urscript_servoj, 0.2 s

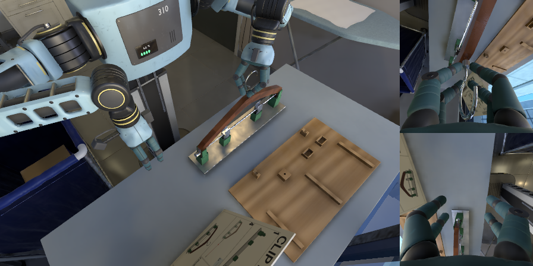R joints 108 73 -101 141 -87 88 68, 338 -220 192, 8 0 -100, -100 1 -8, 69, tips 19 -43 131, 19 43 131, -19 43 131, -19 -42 132. L joints 50 51 -36 132 -97 94 89, 395 117 232, 18 -40 -90, 93 38 2, 10, tips 19 12 131, 19 -14 131, -19 -9 129, -19 10 129. Torso joints 752. Base. Camera 656 -276 682, -45 34 -83, 66 75 -4
servoj([1.8872, 1.2679, -1.7661, 2.4564, -1.5101, 1.5361, 1.1950]) # right
rq_move(97) # right
set_thumb([0.019, -0.043, 0.131]) # right
set_index([0.019, 0.043, 0.131]) # right
set_middle([-0.019, 0.043, 0.131]) # right
set_ring([-0.019, -0.042, 0.132]) # right
servoj([0.8719, 0.8890, -0.6355, 2.3024, -1.6895, 1.6492, 1.5587]) # left
rq_move(232) # left
set_thumb([0.019, 0.012, 0.131]) # left
set_index([0.019, -0.014, 0.131]) # left
set_middle([-0.019, -0.009, 0.129]) # left
set_ring([-0.019, 0.010, 0.129]) # left
set_torso([0.752])
set_base([0.000, 0.000, 0.0000])

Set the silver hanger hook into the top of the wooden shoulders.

set_thumb([0.019, -0.042, 0.131]) # right
set_index([0.019, 0.043, 0.132]) # right
set_ring([-0.019, -0.043, 0.132]) # right
servoj([0.8649, 0.8908, -0.6385, 2.3059, -1.6977, 1.6411, 1.5588]) # left
rq_move(255) # left
set_thumb([0.019, 0.009, 0.130]) # left
set_index([0.019, -0.008, 0.129]) # left
set_middle([-0.019, -0.010, 0.130]) # left
